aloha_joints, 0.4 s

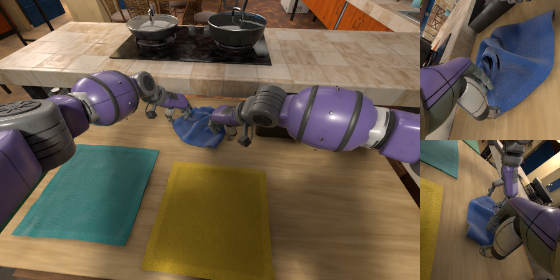R joints 97 37 -88 97 -128 43 -165, 572 -40 872, 21 -5 -98, 60 80 9, 34, tips 15 22 125, 21 71 125, 4 71 125, -13 71 122. L joints 99 20 -90 40 108 -39 -60, 701 122 824, 22 11 -97, -46 89 0, 36, tips 15 -21 124, 21 -72 126, 4 -73 126, -13 -73 121. Torso joints 427. Base. Head 0 49. Camera 166 0 1306, 66 0 -75, 0 -100 0
[1.729, 0.349, -1.569, 0.701, 1.877, -0.688, -1.050, 0.37, 0.015, -0.021, 0.124, 0.021, -0.072, 0.126, 0.004, -0.073, 0.126, -0.013, -0.073, 0.121, 1.693, 0.647, -1.534, 1.697, -2.234, 0.753, -2.883, 0.35, 0.015, 0.022, 0.125, 0.021, 0.071, 0.125, 0.004, 0.071, 0.125, -0.013, 0.071, 0.122, 0.427, 0.000, 0.000, 0.000, 0.001, 0.850]

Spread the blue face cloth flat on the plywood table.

[1.725, 0.348, -1.570, 0.702, 1.874, -0.683, -1.048, 0.37, 0.015, -0.021, 0.124, 0.021, -0.072, 0.126, 0.004, -0.073, 0.126, -0.013, -0.073, 0.121, 1.693, 0.647, -1.534, 1.697, -2.233, 0.753, -2.883, 0.35, 0.015, 0.022, 0.124, 0.021, 0.071, 0.125, 0.004, 0.071, 0.125, -0.013, 0.072, 0.122, 0.427, 0.000, 0.000, 0.000, 0.002, 0.849]
